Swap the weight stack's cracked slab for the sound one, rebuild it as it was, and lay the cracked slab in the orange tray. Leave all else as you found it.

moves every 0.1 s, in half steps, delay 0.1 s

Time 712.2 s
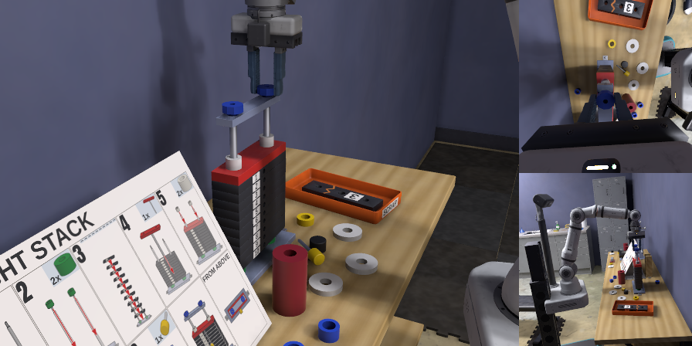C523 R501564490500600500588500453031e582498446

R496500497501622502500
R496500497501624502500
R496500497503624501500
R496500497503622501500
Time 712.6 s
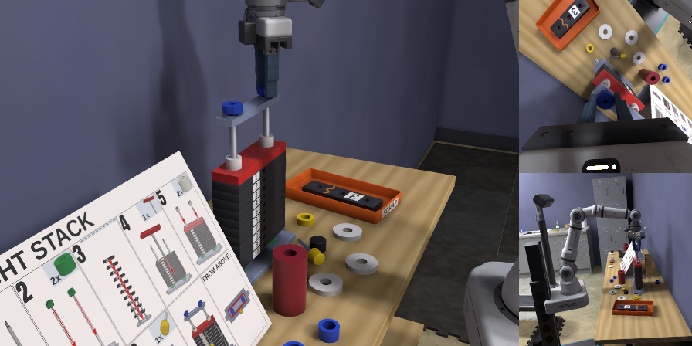C523 R501564490500600499524499403031e582498446

R496500497503622501500
R496500497503622501500
R496500497503622501500
R496500497503622501500
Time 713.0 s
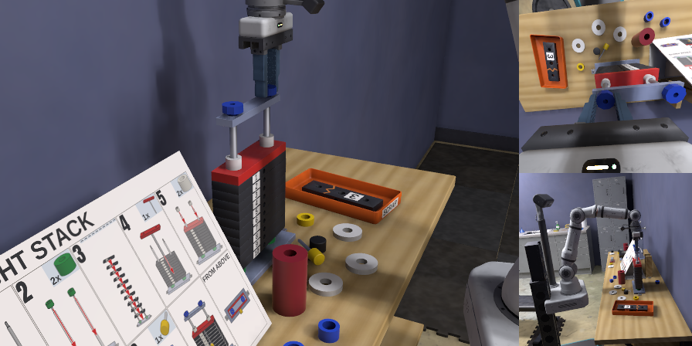C523 R501564490500600499437499423031e582498446

R496500497502624499500
R496500497502624499500
R496500497502622499500
R496500497500622500500
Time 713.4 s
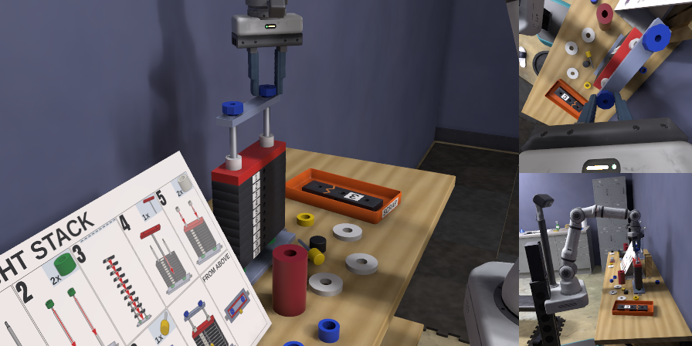C523 R501564490500600500400500495031e582498446

R496502497500622500500
R496502497500620500500
R496502497500610500500
R496502497500594500500
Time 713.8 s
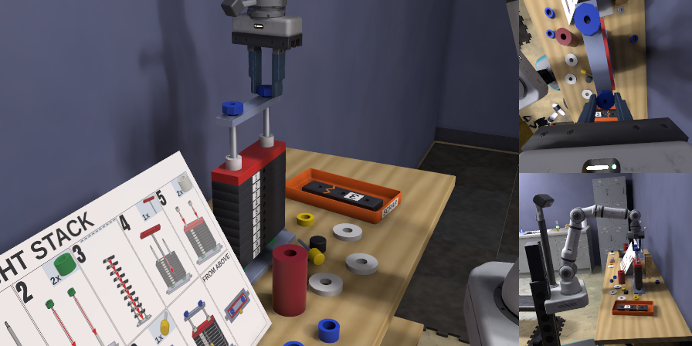C523 R501564490500600500427500568031e582498446

R496502497500560500500
hold
hold
hold
